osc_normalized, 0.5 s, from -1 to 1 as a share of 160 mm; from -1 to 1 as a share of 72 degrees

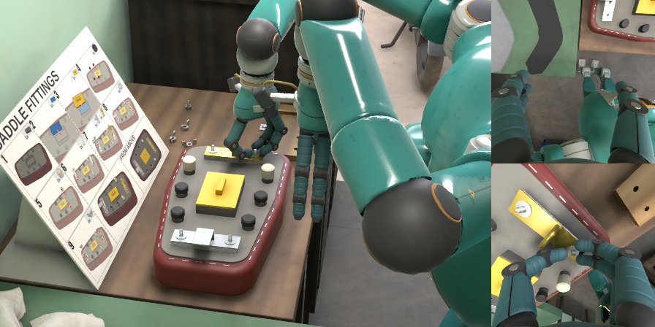R 438 -106 79, 1 0 -100, -68 -73 0, 10, tips 0 -16 130, 12 10 131, -12 11 131. L 301 250 291, 0 0 -100, 0 -100 0, 126, tips 0 75 145, 12 -74 147, -12 -74 147. Base. Camera 239 1149 912, 14 -82 -56, -98 -18 1

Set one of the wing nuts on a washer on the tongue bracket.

[0.000, 0.000, 0.132, 0.000, 0.000, 0.000, 0.64, 0.000, -0.008, -0.002, 0.000, 0.038, -0.001, 0.000, 0.031, -0.001, 0.000, 0.000, 0.000, 0.000, 0.000, 0.000, -1.00, 0.000, 0.000, 0.000, 0.000, 0.000, 0.000, 0.000, 0.000, 0.000, 0.000, 0.000, 0.000]
